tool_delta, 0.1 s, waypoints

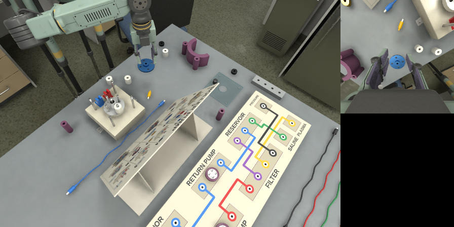R -76 645 592, 3 100 -6, -98 2 -21, 45. Base. Camera 783, 2 88 47, 100 -3 0

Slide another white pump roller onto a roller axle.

R460469513499498510500 B500500500
